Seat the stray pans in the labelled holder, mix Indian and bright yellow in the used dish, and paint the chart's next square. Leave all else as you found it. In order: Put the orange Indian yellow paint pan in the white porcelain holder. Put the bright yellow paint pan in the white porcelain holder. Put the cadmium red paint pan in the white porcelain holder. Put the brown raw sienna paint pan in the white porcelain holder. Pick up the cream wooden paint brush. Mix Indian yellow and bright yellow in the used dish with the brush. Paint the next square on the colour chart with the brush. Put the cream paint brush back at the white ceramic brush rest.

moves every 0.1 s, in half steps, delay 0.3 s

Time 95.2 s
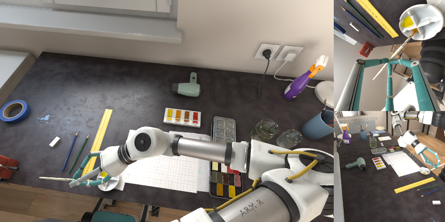C559 R431645275417550475529501404001t500492698i502506697m495505697e573589266

R498496492
R493496492
hold
hold
hold
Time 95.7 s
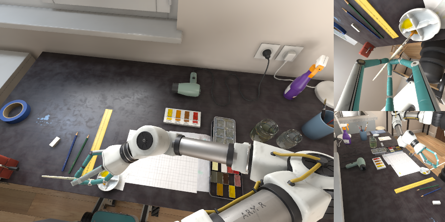C559 R432644275417550475529501404001t500492698i502506697m495505697e573589264

R488482495
R488464495
R509452504500504500500
R544452516500508500500
R582456526500512500500
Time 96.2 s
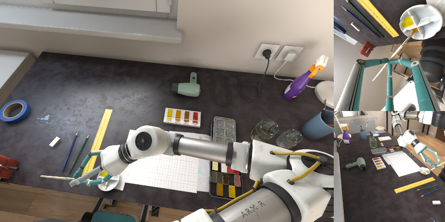C559 R430642275417550475529501404001t500492698i502506697m495505697e573588265

R605460534500514500500
R615464540500516500500
R618466540500518500500
R618470540500520500500
R619472542500522500500
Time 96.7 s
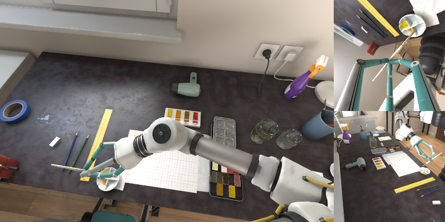C559 R447633282415550483520501402001t500492698i502506697m495505697e580585242

R620476544500524500500
R620478544500524500500e489504409
R619480542500524500500e490508423
R619478542500524500500e489508437
R619478542500526500500e487508445
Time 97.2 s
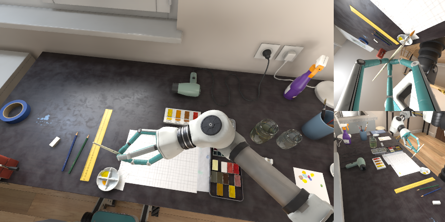C559 R474627292413550498503501400001t500492698i502506697m495505697e580584216

R619478542500526500500e488506456
R619480542499526498500e491506468
R619480542499524498500e495508480
R619478542499524498500e496504486
R619478542500526500500
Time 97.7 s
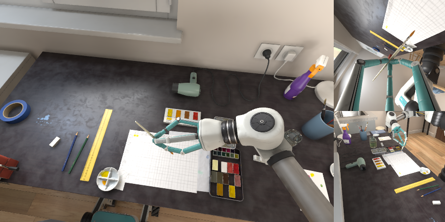C559 R500623303414549514484501401001t500492698i502506697m495505697e577586204

R619478542500526500500
R618478540500526500500
R620478539500524500500
R620478539500524500500
R620478539500526500500
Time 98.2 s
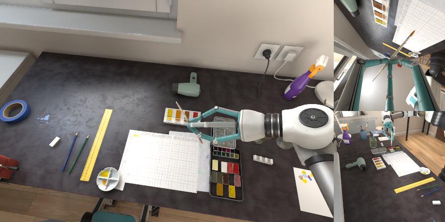C559 R527619314418549529466500406001t500492698i502506697m495505697e577586203

R618480540501526497500e508498526
R620482539501526497500e508500530
R618484540501528497500e507500533
R620488539500530500500
R619490538500532500500
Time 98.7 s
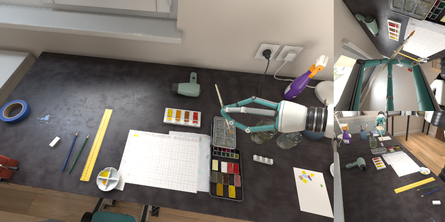C559 R554615324425550544449500414001t500492698i502506697m495505697e578585207

R616494537500532500500
R611500535500532500500
R585508527501526497500
R557516518501520497500
R528512509
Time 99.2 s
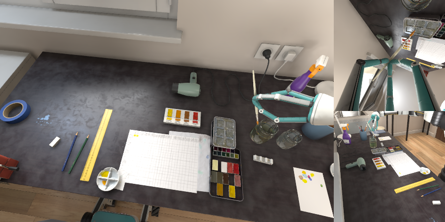C559 R581614334436549559432499427001t500492698i502506697m495505697e579584213

hold
R502500499
hold
hold
hold
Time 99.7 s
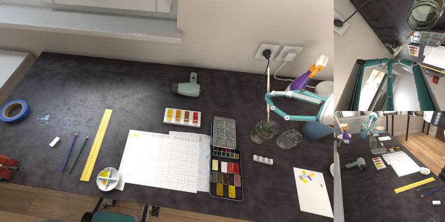C559 R589617337442550565426500433001t500492698i502506697m495505697e579584215

hold
hold
hold
R495494499
hold
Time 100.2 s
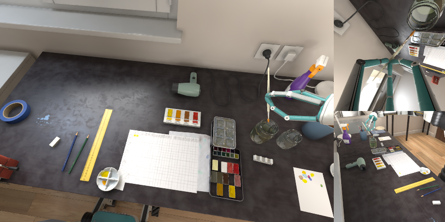C559 R589617337442550565425500433001t500492698i502506697m495505697e579584214

hold
hold
R502516492
R507538484
R515566473
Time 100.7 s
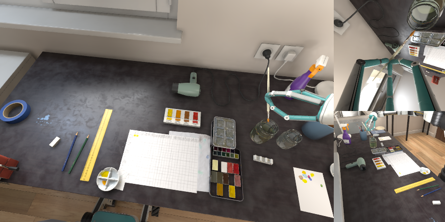C559 R589617337442550565425500433001t500492698i502506697m495505697e579584214

R515580466
R507580459
R497566458
R491538468
R496516486
